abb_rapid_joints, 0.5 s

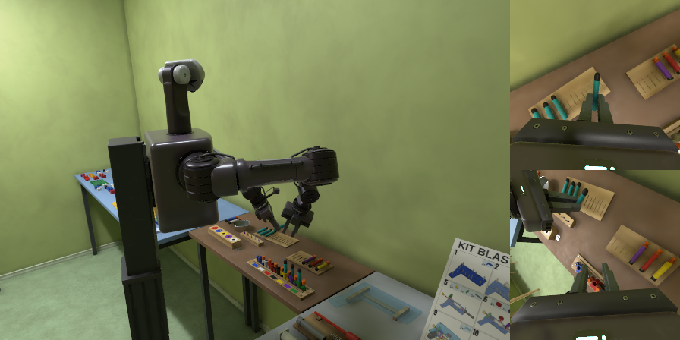R joints 93 16 -111 89 -46 20 113, 443 83 144, -18 45 -88, 78 -47 -40, 25. L joints 79 72 -112 119 -32 -32 -78, 468 260 87, 50 -9 -86, -28 -96 -7, 9. Torso joints 729. Base. Camera -94 -1100 741, 32 91 -26, 94 -34 -5
T_ROB_R: MoveAbsJ [92.7,15.6,-111.3,89.0,-45.8,20.0,112.8], vmax, fine, tool0;
T_ROB_R: g_MoveTo 25.2;
T_ROB_L: MoveAbsJ [79.0,72.3,-111.9,119.1,-32.2,-32.2,-77.6], vmax, fine, tool0;
T_ROB_L: g_MoveTo 9.3;
Set_torso [729.5];
Set_base [0.0,0.0,0.0];

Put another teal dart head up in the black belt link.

T_ROB_R: MoveAbsJ [84.7,13.3,-105.0,74.6,-37.0,32.6,107.0], vmax, fine, tool0;
T_ROB_L: MoveAbsJ [72.7,79.6,-118.0,125.0,3.1,-22.8,-131.1], vmax, fine, tool0;
T_ROB_L: g_MoveTo 8.4;
